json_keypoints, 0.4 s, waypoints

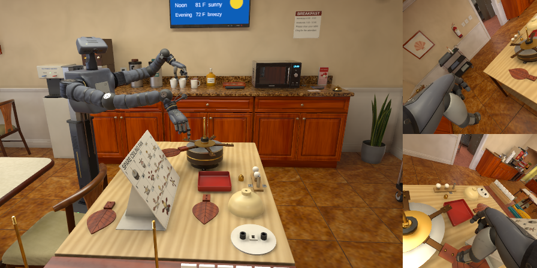R 808 -230 976, 9 11 -99, 83 -56 1, 53, tips 15 -1 124, 15 90 125, 6 44 74, -10 40 66, -22 38 59. L 520 372 1177, 17 0 -98, -98 -1 -17, 37, tips 15 -11 124, 15 -82 125, 7 -43 74, -10 -40 66, -22 -39 60. Base. Camera 1395 -1477 1437, -35 88 -32, 93 36 -1
{"right": {"points": [797.6, -243.2, 1094.6, 777.6, -209.3, 975.5, 838.1, -250.4, 976.1], "thumb": [15.2, -1.1, 124.5], "index": [14.7, 90.3, 125.5], "middle": [6.3, 43.6, 74.4], "ring": [-9.9, 40.3, 65.7], "little": [-21.5, 38.5, 59.2]}, "left": {"points": [499.0, 371.9, 1294.7, 491.7, 371.9, 1171.6, 548.0, 372.2, 1181.6], "thumb": [14.7, -10.8, 124.3], "index": [14.6, -82.5, 125.0], "middle": [6.6, -43.5, 73.7], "ring": [-9.6, -40.4, 65.8], "little": [-21.5, -39.0, 59.6]}, "base": [0.0, 0.0, 0.000]}

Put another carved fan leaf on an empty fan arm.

{"right": {"points": [783.9, -294.6, 1175.3, 758.3, -287.5, 1055.2, 807.5, -310.8, 1055.7], "thumb": [15.2, 13.9, 124.4], "index": [14.7, 79.9, 125.6], "middle": [6.6, 42.9, 74.6], "ring": [-10.0, 40.1, 66.1], "little": [-21.3, 38.5, 59.3]}, "left": {"points": [498.5, 371.9, 1294.9, 491.2, 371.9, 1171.7, 547.8, 372.3, 1181.7], "thumb": [14.8, -10.5, 124.3], "index": [14.6, -82.6, 125.1], "middle": [6.6, -43.5, 73.8], "ring": [-9.6, -40.4, 65.9], "little": [-21.4, -39.0, 59.6]}}
